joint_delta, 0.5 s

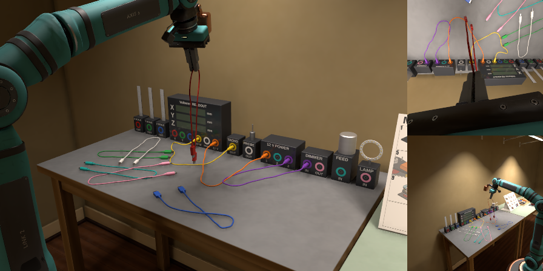R joints -17 -6 83 6 84 -18, 613 190 373, 28 20 -94, -58 82 0, 3. Camera 23 -783 561, 50 80 -34, 84 -54 -3

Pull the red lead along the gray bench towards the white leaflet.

R500500500500500500497
